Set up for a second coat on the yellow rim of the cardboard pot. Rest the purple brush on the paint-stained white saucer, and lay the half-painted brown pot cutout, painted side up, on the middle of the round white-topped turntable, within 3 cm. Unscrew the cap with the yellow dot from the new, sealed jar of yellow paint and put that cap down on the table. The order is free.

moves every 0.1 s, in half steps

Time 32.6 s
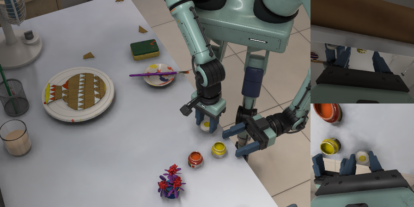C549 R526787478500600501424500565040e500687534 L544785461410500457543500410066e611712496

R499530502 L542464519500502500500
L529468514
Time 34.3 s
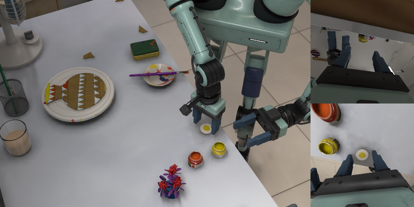C549 R526784478500600500424500565058e500685535 L550779464409500458542500409066e615705497

R500408532
R500414544
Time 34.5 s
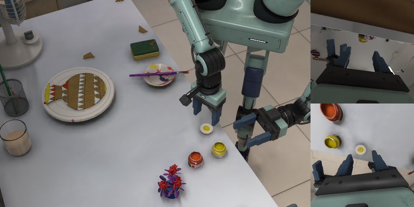C549 R526776480500600500424500565058e499678539 L550779464409500458542500409066e615705497

R499434555
R499450555
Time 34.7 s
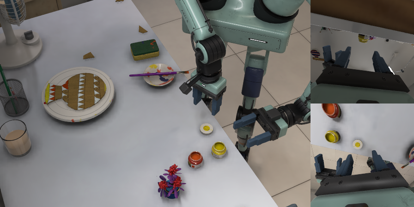C549 R526769485500600500424500565058e497672543 L550779464409500458542500409066e615705497

R498470547
R500480537
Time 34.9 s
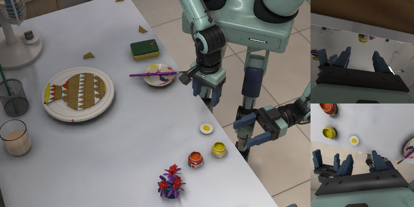C549 R525766490500600500424500565058e496668547 L550779464409500458542500409066e615705497

R501490523
hold
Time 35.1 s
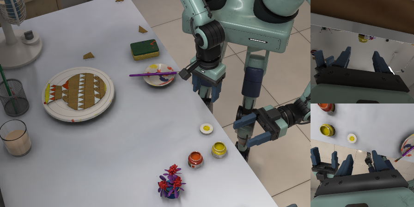C549 R525764492500600500424500565058e496666548 L550779464409500458542500409066e615705497

hold
hold
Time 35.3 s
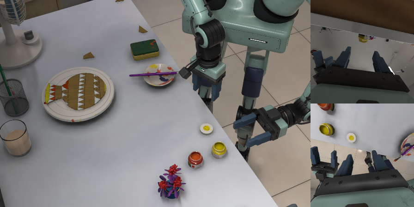C549 R526764493500600500424500565058e496666549 L550779464409500458542500409066e615705497

hold
hold
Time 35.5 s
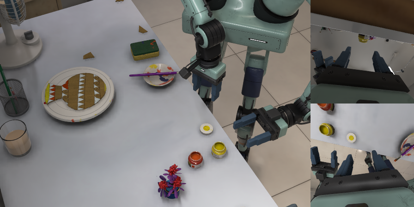C549 R526764493500600500424500565058e496666549 L550779464409500458542500409066e615705497

hold
hold
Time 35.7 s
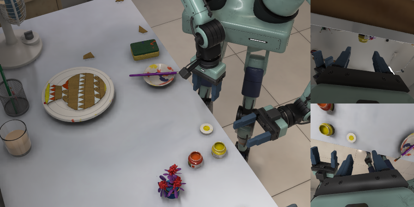C549 R526764493500600501424500565058e496666549 L550779464409500458542500409066e615705497

hold
hold
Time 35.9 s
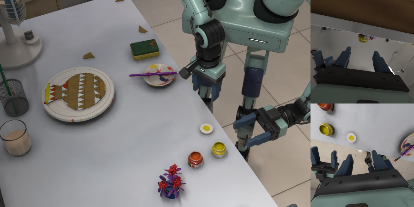C549 R526764493500600501424500565058e496666549 L550779464409500458542500409066e615705497

done
